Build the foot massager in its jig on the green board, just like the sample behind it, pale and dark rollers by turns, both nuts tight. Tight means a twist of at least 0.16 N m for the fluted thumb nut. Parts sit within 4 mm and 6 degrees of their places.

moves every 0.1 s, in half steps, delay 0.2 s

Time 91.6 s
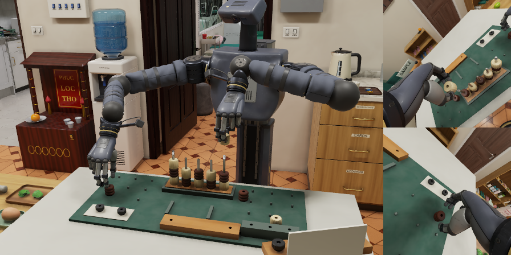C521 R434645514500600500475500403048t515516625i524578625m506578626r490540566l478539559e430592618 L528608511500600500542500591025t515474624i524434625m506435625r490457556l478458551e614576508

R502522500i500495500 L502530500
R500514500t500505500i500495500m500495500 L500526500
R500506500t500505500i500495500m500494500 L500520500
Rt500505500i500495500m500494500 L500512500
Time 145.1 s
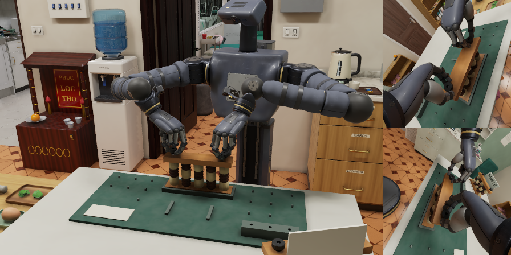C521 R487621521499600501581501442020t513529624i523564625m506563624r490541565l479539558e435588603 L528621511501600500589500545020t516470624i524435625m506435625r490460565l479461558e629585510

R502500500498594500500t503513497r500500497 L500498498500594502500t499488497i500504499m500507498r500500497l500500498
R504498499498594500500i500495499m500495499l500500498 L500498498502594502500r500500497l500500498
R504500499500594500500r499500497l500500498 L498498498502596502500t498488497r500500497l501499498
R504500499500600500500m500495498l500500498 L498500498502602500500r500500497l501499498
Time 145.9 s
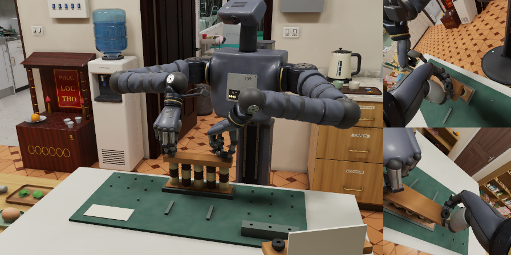C521 R487621521501600500450501413019t513529624i523564625m506563624r490540558l479540553e438583596 L528621510500600499554499416019t517470624i524437625m506436625r491460558l479460553e612589508

R504500497500458502500t500499500i501500500m500500501r500499502l500499501 L498498502502460500500t501500500i500499500m500499500r500501501l500500501
R502500502500406502500t500498500i500501500m500501500 L501498504500408500500t500501500i500498500m500498500r500501501e588500502
R502500502498390500500t500497500i500503500m500503500 L500500502500392500500t501502500i500496500m500497500
R500498500498394500500t500497500i500504500m500504499e468506565 L500500500500396502500t501503500i500496500m500497500e552496504
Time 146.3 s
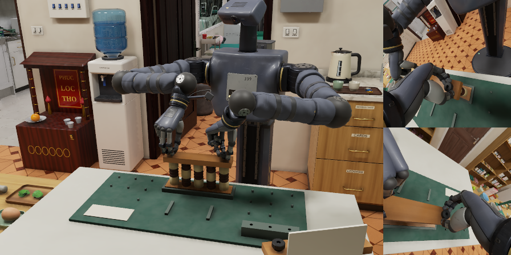C521 R487621521500600501461501408022t513527624i524564625m506564625r490540559l478539553e437582597 L528621510501600499564499423022t516472624i524435625m506435625r491460559l479460553e615588508

R500498500498402500500e478494547 L500498500500404502500m500497500e571480511
R498498498500408498500m500503500r500500501l500500501 L502498500500408502500t500502500i500500501
R498498500500412498500 L502498502500410502500i500501500m500499500r500500502l500500501
R498500500500412498500t501499500i500501500r500500502l500500503 L500502502500412502500t499501500i500499500m500499500r500500503l500501504
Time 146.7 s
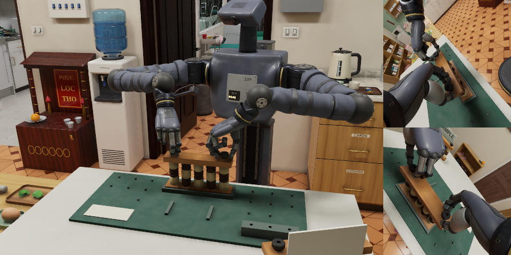C521 R488621521499600501534501406028t513525624i524568625m506568624r490540559l478539553e432583607 L528621510501600500599499486028t517475624i524432625m506432625r491460559l479460553e629584510

R498500498500408498500t502499500r500501503e506512487 L498500500500408500500r500500503e489516498
R500502498500404500500t502502500r500500504l501499504 L498500498500402500500t498499500m500500501r499500506l500501504e466532492
R500500498500398500500t501505500i500496500m500496500r500500505l501500504e535522436 L500500498500398500500t499495500i500503500m500504500l500500503
R502500500500394500500 L500500500500394500500t499495500m500505500
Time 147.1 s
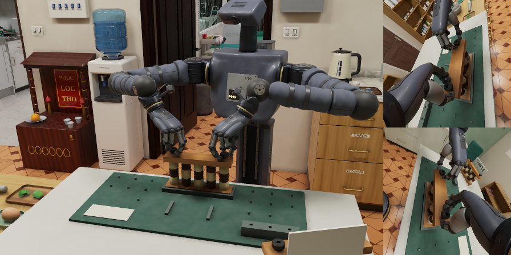C521 R487621521500600500585501448030t514524624i524569625m506569625r490540563l478539557e435585602 L528621511500600500586500552030t516475624i524431625m506431625r490460563l479461557e628585509

R500502500500448500500t500504500m500496500 L500500500500446500500m500505500r500499501
R500498500500534500500t500502499i500501500m500501500e483490526 L498498500498534498500t499500500m501500500e521498504
R501500504500588502500t500507498i499499499m500499499r500500498l500500499 L502500502500588498500t501495499m500501499r500500499
R503498504498598502500t501510497i499496499m500497499r500500497l500500497 L502498502500598500500t501490497i499502499m500503498r500500497l501500498e559498511
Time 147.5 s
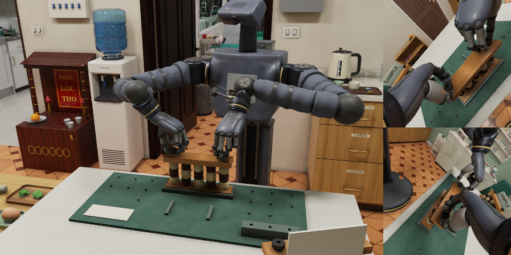C521 R487621520500600501597500476023t515528624i524566625m506565625r490540566l479539560e438587596 L527622510500600500566500575023t515473625i524434625m506435626r490460566l478461559e622586508

R502498500498596500500t502513497i499495499m500495499l501500497 L502498498500596500500t501485496i499505499m499507497
R502498500498592498500m500496499r500500497 L499500496500592500500t500488496i499504499r500500497l501500497
R502498500498590498500t503513497i499495499m500496499r500500497l501501498 L500500498500590502500i500504500m500507498r500500497
R504500499500590500500l500500498e500490500 L500498498502592502500t498488496l501500498e498512498
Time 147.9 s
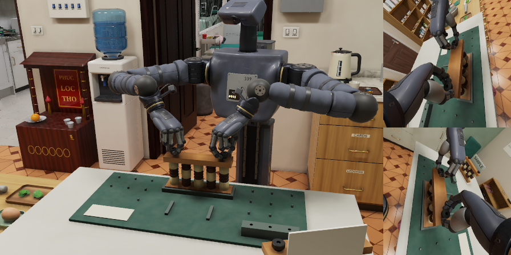C521 R487621521500600501558501419019t513530624i523565625m506564624r490540563l479539557e432583607 L528621511501600499599499515019t517470624i523436624m506436624r490460563l479461557e630586510

R504500499500592500500i499494499m500495499r500500497l500500498 L500500498502594500500t498488497i500503499r500500497l500500498
R504500497498598500500m500495498l500500498 L498500498502600500500t497489497l500500498
R504500497498606502500r500501497l500501498 L498500500502606500500
R504500497500610502500 L498500500502610500500r500499497l500499498
